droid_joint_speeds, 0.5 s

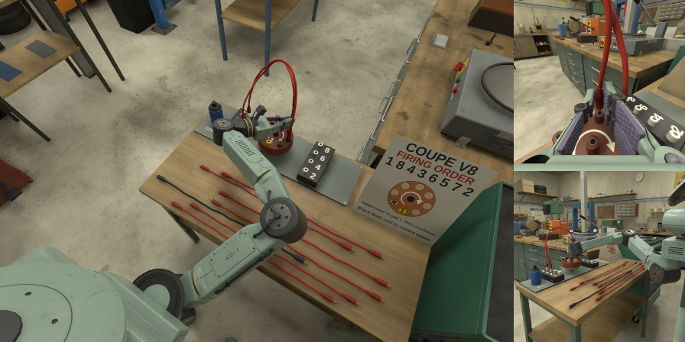R joints 34 113 -96 103 -143 97 102, 894 20 165, 81 -54 -24, -56 -83 0, 14. Torso joints 519. Base. Camera 320 -214 851, 42 27 -86, 53 -85 -1

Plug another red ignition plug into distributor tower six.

[-0.02, -0.04, -0.06, 0.01, -0.06, 0.01, 0.05, 1.00, 0.000, 0.000, 0.000, 0.000]
